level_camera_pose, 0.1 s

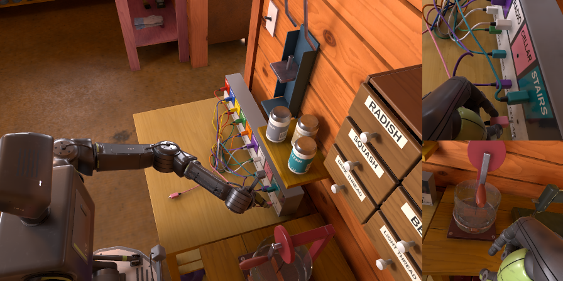R -17 870 226, 2 93 37, 100 0 -7, 12, tips 15 28 125, 15 65 125, 6 44 74, -10 41 66, -22 39 59. L 202 1069 568, 73 68 -6, 36 -45 -81, 2, tips 13 -35 124, 16 -59 125, 7 -45 62, -10 -43 56, -22 -42 51. Base. Camera 1125, 1 78 62, 100 -1 0
R496718306502593537600500493012t500500500i500500500m500500500r500500500l500500500 L550767392573568494536455419002t500500500i500500500m500500500r500500500l500500500 B500500500

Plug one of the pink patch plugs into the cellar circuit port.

R496718307502593537600500493012t500499500i499501500 L551767392573568494536455419000t506472488i506527486l501501501
